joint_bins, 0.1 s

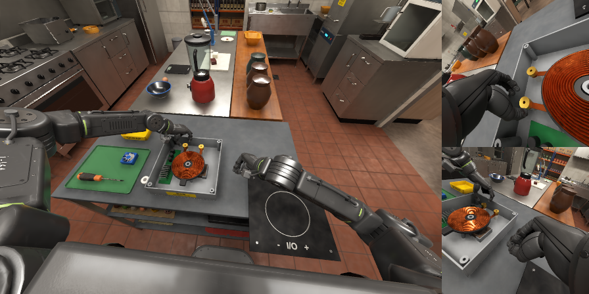R joints 32 40 -56 135 28 -74 73, 399 -23 151, -6 43 -90, 99 16 1, 0, tips 13 35 102, 20 41 105, 5 40 105, -8 35 51, -18 34 46. L joints 90 50 -120 87 104 -25 -19, 567 228 85, -1 1 -100, -70 72 2, 37, tips 13 -15 105, 20 -64 105, 5 -64 105, -9 -34 55, -18 -33 50. Torso joints 820. Base. Head 6 51. Camera 129 8 624, 62 6 -78, 10 -99 0

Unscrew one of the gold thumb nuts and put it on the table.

128 128 128 128 128 128 128 0 128 128 128 128 128 128 128 128 128 128 128 128 128 128 128 117 120 145 107 144 99 79 116 128 128 128 128 128 128 128 128 128 128 128 128 128 128 128 128 128 128 128 128 128
